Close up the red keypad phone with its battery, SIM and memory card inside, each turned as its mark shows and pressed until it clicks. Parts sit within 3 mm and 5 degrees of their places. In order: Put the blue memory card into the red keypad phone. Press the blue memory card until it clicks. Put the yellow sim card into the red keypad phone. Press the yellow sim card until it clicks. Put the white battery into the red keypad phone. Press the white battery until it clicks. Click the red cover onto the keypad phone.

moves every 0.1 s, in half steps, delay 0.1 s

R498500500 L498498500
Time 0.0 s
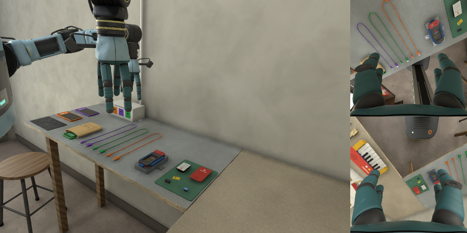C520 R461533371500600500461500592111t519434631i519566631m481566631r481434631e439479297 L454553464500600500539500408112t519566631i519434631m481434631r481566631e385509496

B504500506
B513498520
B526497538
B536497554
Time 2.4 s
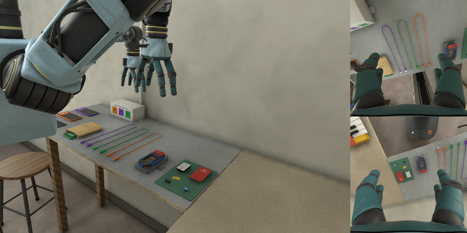C520 R482533407500600500439500579111t519434631i519566631m481566631r481434631e480479330 L452553495500600500561500421112t519566631i519434631m481434631r481566631e377509509

hold
hold
R498504499t500509500i500491500m500491500r500509500 L483500504
R498506499t500512500i500488500m500488500r500512500 L466500509
R498506499t500511500i500489500m500489500r500511500 L448500515
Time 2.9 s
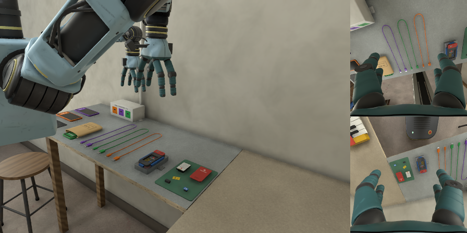C520 R482534407500600500439500579106t519439632i519561632m481561632r481439632e480479330 L451553495500600500561500421112t519566631i519434631m481434631r481566631e377509509

Rt500511499i500490499m500490499r500510499 L441498516
Rt500511499i500489500m500489500r500511500 L446498514
Rt500511493i500489496m500489496r500511496 L458498512
Rt500514486i500489489m500489489r500511489 L470498509
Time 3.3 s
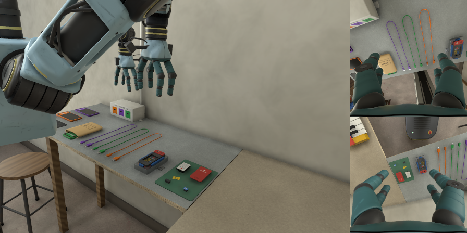C520 R482534407500600500439500579077t519454630i519548631m481548631r481452631e480479331 L443553498500600500561500421112t519566631i519434631m481434631r481566631e369510511

R499500497t500516483i500485484m500485484r500515484 L481500505
Rt500513486i500485484m500485484r500515484 L488500502
Rt500509491i500488488m500488488r500512488
Rt500508495i500491491m500491491r500509491 L496498500
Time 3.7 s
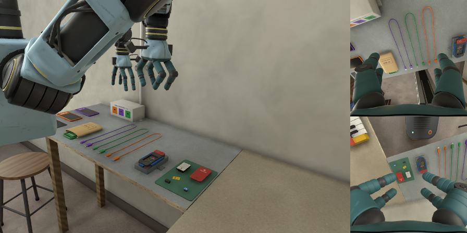C520 R482534407500600500439500579039t519474611i519529614m481529614r481471614e480479330 L440553499500600500561500421112t519566631i519434631m481434631r481566631e365511511

Rt500509498i500492495m500492495r500508495
Rt500510499i500491497m500491497r500509497
Rt500505500i500490499m500490499r500510499
Rt500504500i500495500m500495500r500505500
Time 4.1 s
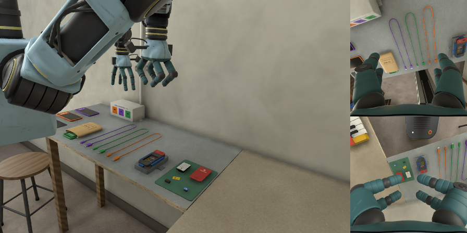C520 R482534407500600500439500579021t519483609i519520609m481520609r481480609e480479330 L440553499500600500561500421112t519566631i519434631m481434631r481566631e365511511

Ri500495500m500495500r500505500
Rt500504498i500497498m500497498r500503498 L497498497
R497498497t500501500i500499500m500499500r500501500
Ri500499500m500499500r500501500
Rt500499501
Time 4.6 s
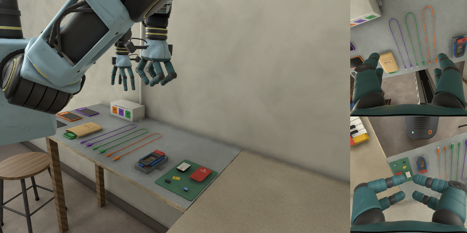C520 R482534407500600500439500579011t519487608i519515608m481515608r481485608e480479330 L439553499500600500561500421112t519566631i519434631m481434631r481566631e365511511

hold
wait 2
R505498493500498500500
R518498488503494499500e498504488
R534496476505488498500e493506475
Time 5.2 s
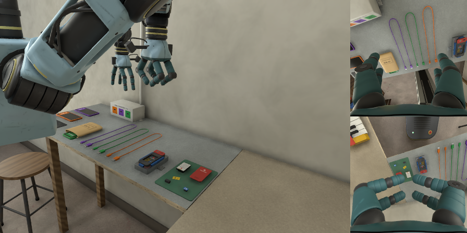C520 R482534407500600500438500579011t519486609i519514609m481514609r481486609e480479330 L439553499500600500561500421112t519566631i519434631m481434631r481566631e365511511

R553496464506480496500e490510463
R567496450509472495500e486516451
R581500437509464493500e484524441
R589506425512458492500e482532431
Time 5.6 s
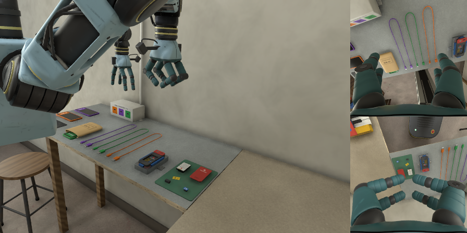C520 R492534400501600505428498570011t519486609i519514609m481514609r481486609e478482322 L439553499500600500561500421112t519566631i519434631m481434631r481566631e365511511

R594514412512448492500e480544424
R593524405515440491500e481556422
R588540401515430491500e483568423
R580558404517418492500e488582427
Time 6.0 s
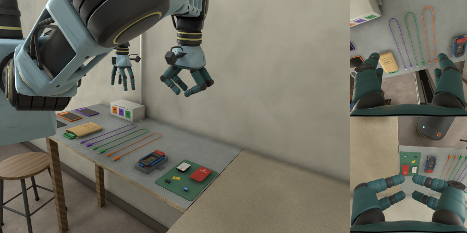C520 R505536389502599512413496550011t519486609i519514609m481514609r481486609e476488313 L439553499500600500561500421112t519566631i519434631m481434631r481566631e365511511

R567578414519406491500e494594439
R553598431520396489500e500604450
R537616455521386487500e505610463
R519628482522374483500e518616484
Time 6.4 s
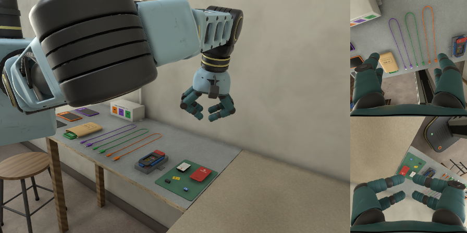C520 R516548376497597523400496502011t519486609i519514609m481514609r481486609e474502302 L440553499500600500561500421112t519566631i519434631m481434631r481566631e365511511

R502636510523364482500e527614498
R485642535521356481500e538618518
R473644554518350479500e548610540 L496500500
R464640563513350480500e552598557
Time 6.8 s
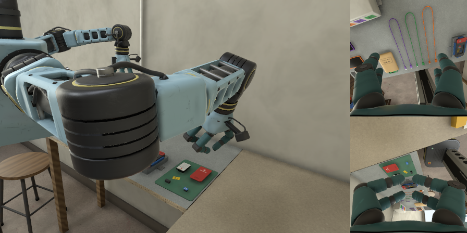C520 R517569377485594529423508436011t519486609i519514609m481514609r481486609e477519300 L440553499500600500561500421112t519566631i519434631m481434631r481566631e365511511

R456630566507352479500e553576569
R455618564500356480500e554558577
R457602555495362481500e552538581
R463586545492370483500e548526581
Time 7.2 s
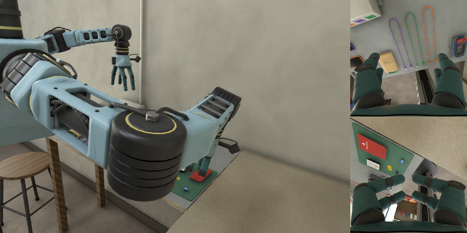C520 R511589387475595517492516402011t519486609i519514609m481514609r481486609e485533310 L439553499500600500561500421112t519566631i519434631m481434631r481566631e365511511

R471570533489380485500e541516576
R481556524487390486500e535506570
R488544517486404487500e530500563
R495532511488420488500e525494554
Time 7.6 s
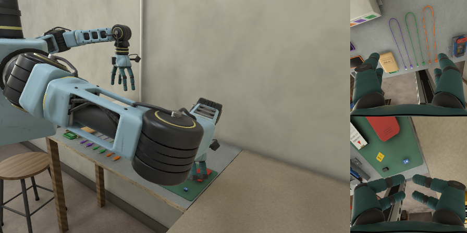C520 R507601392480598494559507420011t519486609i519514609m481514609r481486609e493536324 L439553499500600500561500421112t519566631i519434631m481434631r481566631e365511511

R499522508489438491500e519492543
R501514503490454493500e514490532
R500508500493472495500
hold
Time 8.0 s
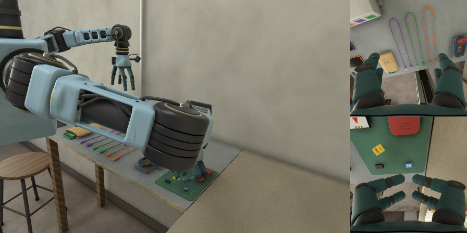C520 R507604393487598484580501440011t519486609i519514609m481514609r481486609e495535329 L439553499500600500561500421112t519566631i519434631m481434631r481566631e365511511

hold
R498500499500498500500
hold
hold
hold
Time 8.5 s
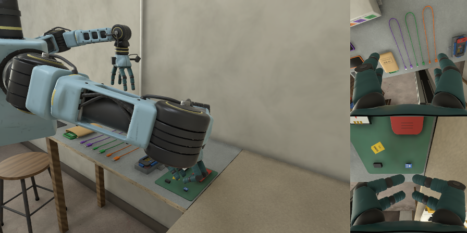C520 R507605393488598483581500442011t519486609i519514609m481514609r481486609e495535330 L439553499500600500561500421112t519566631i519434631m481434631r481566631e365511511

R496514498
R495530496
R495542496
R495546496
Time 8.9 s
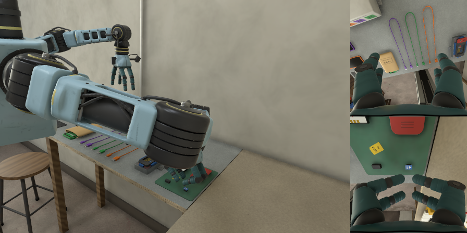C520 R507607393488598483581500442011t519486609i519514609m481514609r481486609e495535330 L439553499500600500561500421112t519566631i519434631m481434631r481566631e365511511

R497540497
R497532497
R496520498
R496510498
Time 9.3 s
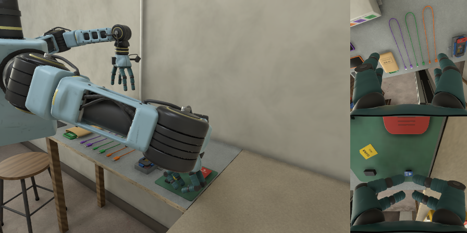C520 R507614393488598483581500442011t519486609i519514609m481514609r481486609e495538331 L439553499500600500561500421112t519566631i519434631m481434631r481566631e365511511

hold
hold
hold
Rt500505500i500495500m500495500r500505500
hold
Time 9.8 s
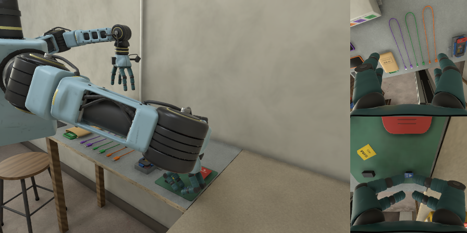C520 R507615392488598483581500442011t519486609i519514609m481514609r481486609e495538331 L439553499500600500561500421112t519566631i519434631m481434631r481566631e365511511

Rt500505500
Rt500503500m500495500r500505500
Rt500500499i500500499
Ri500500499m500495500r500505500
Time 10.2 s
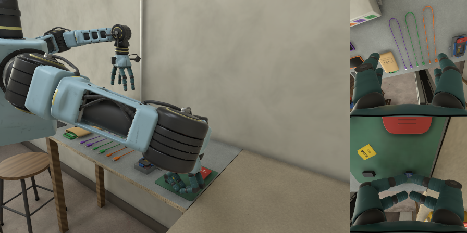C520 R506614393488598483581500442005t519490610i519511610m481508609r481492609e495538331 L439553499500600500561500421112t519566631i519434631m481434631r481566631e365511511

Rt500502498i500497498m500500499r500500499
Rt500504498i500495497m500498497r500502497
R498496499
R498482499
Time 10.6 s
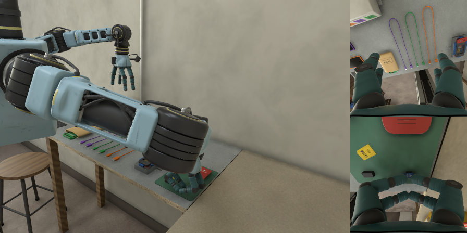C520 R507615392488598483581500442005t519490609i519512609m481507608r481493608e495538331 L439553499500600500561500421112t519566631i519434631m481434631r481566631e365511511

R497466501500496500500
R492446508502480501500
R486436518501458503500
R468442539502432505500
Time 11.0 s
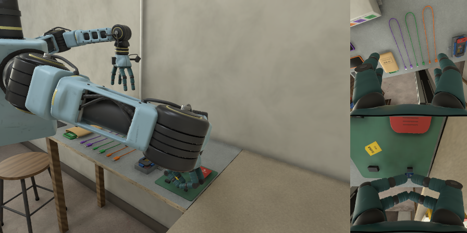C520 R506609393489598483584500446005t519491609i519512609m481506607r481494607e495537330 L439553499500600500561500421112t519566631i519434631m481434631r481566631e365511511

R454456556501412507500
R446474570501400509500
R444486576501392509500
R442492580501390509500
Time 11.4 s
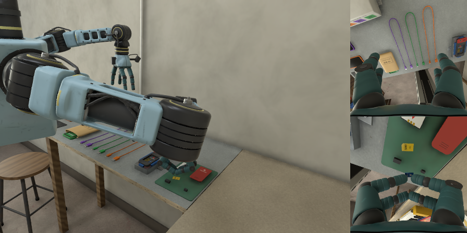C520 R499603403495598479600505496004t519491609i519512610m481506607r481494607e498536339 L439553499500600500561500421112t519566631i519434631m481434631r481566631e365511511

R441494581499390508500
R439496587499390508500e505500600
R437498591497392507500
R440508585497404507500
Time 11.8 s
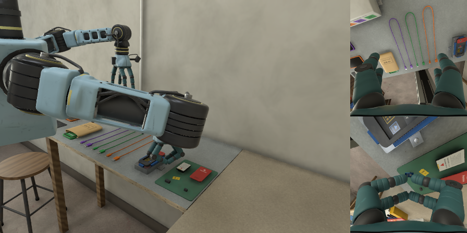C520 R491602414502597477588509546004t519491609i519512609m481506607r481494607e498537349 L439553499500600500561500421112t519566631i519434631m481434631r481566631e365511511

R446518575496420505500
R460528553498444504500
R474532530499466502500
R487528514
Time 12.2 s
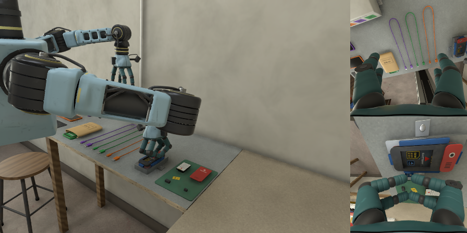C520 R483606426509597478560512579004t519491609i519512609m481506607r481494607e497538365 L439553499500600500561500421112t519566631i519434631m481434631r481566631e365511511

R494520504
hold
R499506497
hold
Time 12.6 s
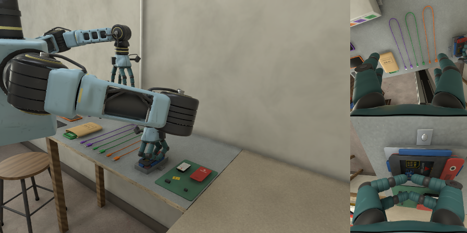C520 R482608427510597478558512580004t519491609i519512609m481506607r481494607e496539366 L439553499500600500561500421112t519566631i519434631m481434631r481566631e365511511

hold
hold
R499504497
R502508496
R502512496
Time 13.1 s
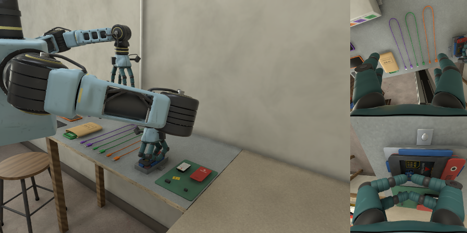C520 R482609427510597478558512580004t519491609i519512610m481506607r481494607e496539366 L439553499500600500561500421112t519566631i519434631m481434631r481566631e365511511

R501512498
R499508497
hold
hold
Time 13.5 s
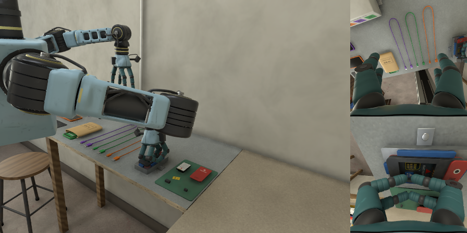C520 R483610427510597478558512580005t519491609i519512609m481506607r481494607e496540366 L439553499500600500561500421112t519566631i519434631m481434631r481566631e365511511

Rt500502498i500496497m500499499r500501499
R499498497t500501500i500499499m500499500r500501500
R499496497t500499500i500501500m500501500r500499500
R499494497t500497500i500504500m500503500r500497500
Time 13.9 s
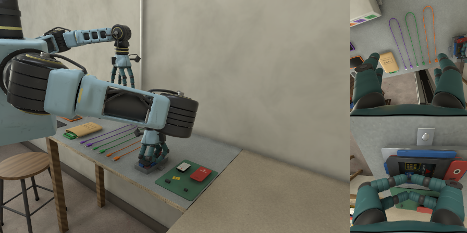C520 R483611426510597478558512580005t519491609i519512609m481507608r481493608e496540366 L439553499500600500561500421112t519566631i519434631m481434631r481566631e365511511

R498492499t500495500i500505500m500505500r500495500 L499498497
R498492499i500502500m500506500r500494500
Rm500505501r500495501
hold
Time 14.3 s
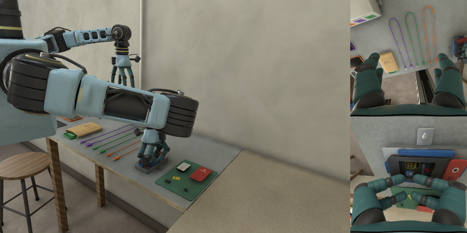C520 R482609427510597478558512580013t519486609i519515609m481513608r481487608e496540366 L439553499500600500561500421112t519566631i519434631m481434631r481566631e365511511

hold
Rr500499501
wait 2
R498496495502500505500t500489500i500511501m500512501r500489501
R495492491503500512500t500489501m500512502r500488501
R490494487506502518500
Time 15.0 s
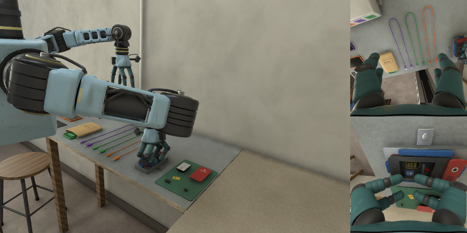C520 R482609426508597479558513580028t519478610i519522610m481521610r481479610e496540365 L439553499500600500561500421112t519566631i519434631m481434631r481566631e365511511

R487496484507502520500
R486500483508504523500
R486500483508504523500t500499500
R486500483507504520500
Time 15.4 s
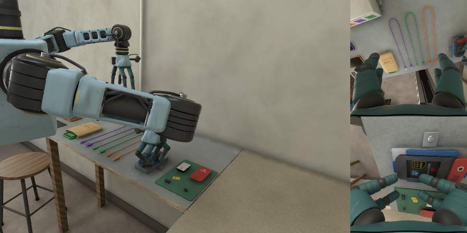C520 R480609424498598482558516580034t519475610i519526610m481525610r481474610e497540362 L439553499500600500561500421112t519566631i519434631m481434631r481566631e365511511

R487500486506502518500
R491502490
R494506493
R497508497
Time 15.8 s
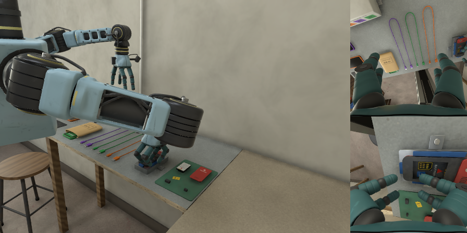C520 R479609423489598484557519580035t519474610i519526610m481526610r481474610e497541357 L439553499500600500561500421112t519566631i519434631m481434631r481566631e365511511

R499510497
R502516501500498500500
R503522503500494500500
R505526504
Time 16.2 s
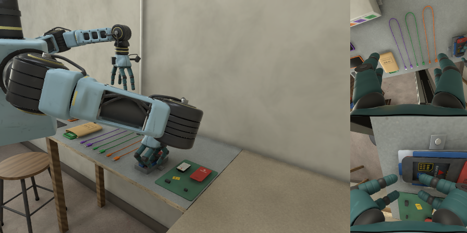C520 R479611423489598484557519580034t519474610i519525609m481526610r481474610e497542357 L439553499500600500561500421112t519566631i519434631m481434631r481566631e365511511

R504528502i500502502
R500524500i500504504
Ri500507507
Ri500509509
